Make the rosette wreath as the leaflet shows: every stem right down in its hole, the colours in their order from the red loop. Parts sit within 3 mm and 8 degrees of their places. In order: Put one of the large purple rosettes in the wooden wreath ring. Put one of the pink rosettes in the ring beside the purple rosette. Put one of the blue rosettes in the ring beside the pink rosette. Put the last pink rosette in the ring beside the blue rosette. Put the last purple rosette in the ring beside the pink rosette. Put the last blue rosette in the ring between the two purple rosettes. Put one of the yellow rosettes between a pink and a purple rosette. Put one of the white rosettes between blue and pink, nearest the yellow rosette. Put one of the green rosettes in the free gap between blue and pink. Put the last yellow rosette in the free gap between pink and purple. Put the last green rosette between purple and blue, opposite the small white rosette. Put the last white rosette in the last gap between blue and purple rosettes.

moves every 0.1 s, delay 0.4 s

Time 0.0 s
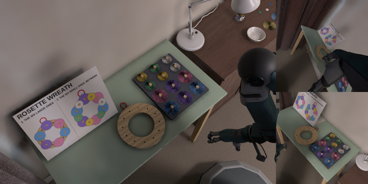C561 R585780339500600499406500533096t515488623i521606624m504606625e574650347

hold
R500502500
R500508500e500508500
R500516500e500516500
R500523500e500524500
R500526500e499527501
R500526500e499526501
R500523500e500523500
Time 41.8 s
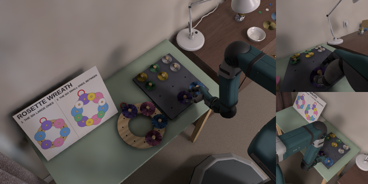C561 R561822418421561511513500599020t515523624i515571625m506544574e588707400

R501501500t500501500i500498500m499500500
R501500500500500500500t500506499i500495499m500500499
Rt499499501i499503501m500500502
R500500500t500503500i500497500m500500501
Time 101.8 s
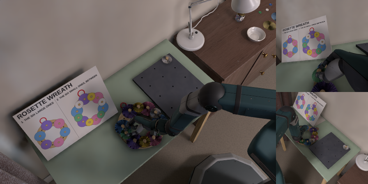C561 R484821368427558463454500589002t515535624i516561625m507544563e560708357

R500505501
R500506501
R500505500
hold
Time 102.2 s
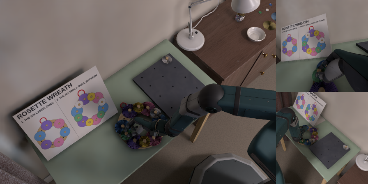C561 R484823368427558463454500589002t515535624i516561625m507544563e560711356

hold
hold
R500500500t500505498i501495498
R500499500t499500500i500500501
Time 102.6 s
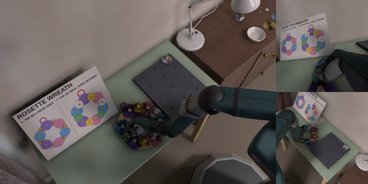C561 R483825368427558463454500589002t516535624i516561625m507544563e561713356

R500497500t500498500i500502500
R501493501t500496500i500504500
R503487505500501500500t501488500i500510499m500500502
R506484511500502500500t500484500i499514500m500497504
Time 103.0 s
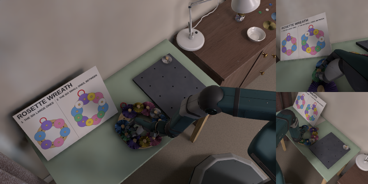C561 R484825368427558463454500589003t516535624i516561625m507544563e561713356

R511485521500504500500t500488500i500510500m500498507
R517488531500506500500m500499507
R522492540500508500500m499501506
R525497546500510500500m499502504
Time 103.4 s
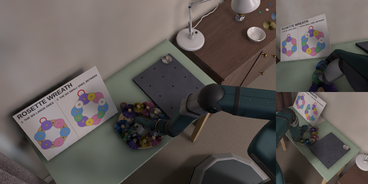C561 R484823369427558463455500589010t515530624i516566625m507544564e560710357

R527500550500511501500
R528500551500511501500
R528500550500511500500m500500501
R528500550500511500500
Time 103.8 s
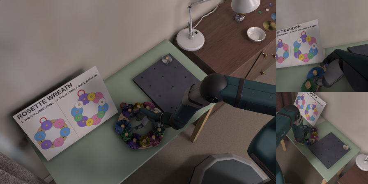C561 R490817381424558470463500593025t515518624i516575625m507542572e562704364

R528500551500511500500
R528500552500511500500
R528499552500511500500
R528500551500511500500
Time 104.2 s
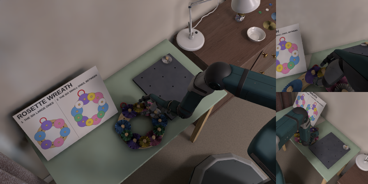C561 R502817402420557481477500597027t515518624i516576625m506544574e567704376

R528500551500510500500
R528500551500510500500
R529500551500510500500
R529500551500510500500
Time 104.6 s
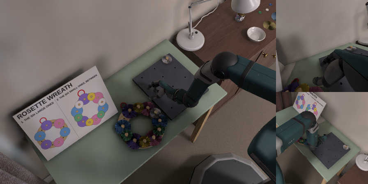C561 R513817424418557494493500600026t515518624i516576625m506543574e575704386

R529500551500510500500
R528500550501509500500
R527501549501509500500
R526502545500508500500
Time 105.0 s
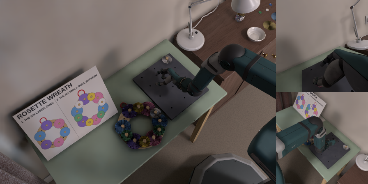C561 R524817445418557506507500600026t515518624i516576625m506543574e583705396

R522503536500507500500
R516505526500505500500
R510506515
R505504507
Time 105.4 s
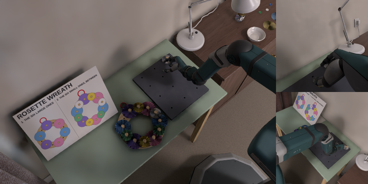C561 R535817466419557517520500598026t515518624i516576625m506543574e592708402

hold
R501501501
hold
hold
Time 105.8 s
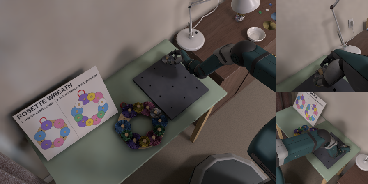C561 R541819477420556522527500596026t515518624i516576625m506543574e597713405

R499502504t500505500i500496500
R497505507
R496508509
R497510509500500500500t500504500i500496500
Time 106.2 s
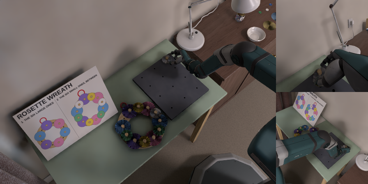C561 R542820478421557522527500596026t515518624i516576625m506543574e598714405

R498509507i499496500
R500507504t499503500i499496500
R501504502t499500500i499500500
Rt500504499i500496499m500500499
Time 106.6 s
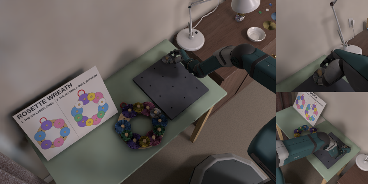C561 R540822480421557523527500596021t515522624i516572625m506543574e598718404

R500500500t500502500i500498500m501500500
Rt501503499i501496499
Rt500502501i500498501m500500501
Rt500503500i500497500
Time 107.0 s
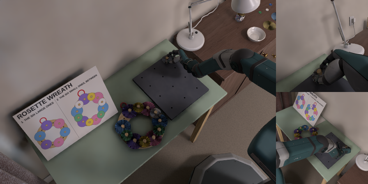C561 R540825482421557523528500596016t515525624i515569625m506543574e599723403

Ri500497501
Rt500504500i500495500
Ri500495500
Rt500503500i500494500
